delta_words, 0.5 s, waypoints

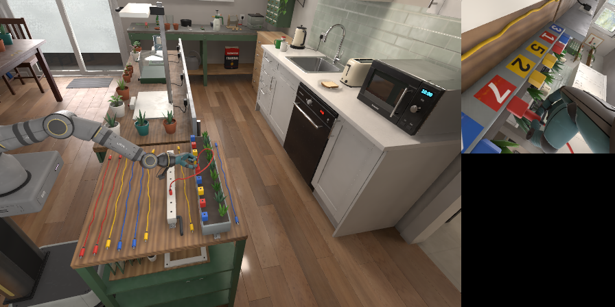R -103 687 759, 93 32 -20, 22 -2 98, 1, tips 14 29 90, 15 48 92, 5 38 53. Base. Camera 1595, 4 63 78, 100 -6 0

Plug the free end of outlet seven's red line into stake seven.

R right 1 open 12t500491500i499510500m500499503 B500500500
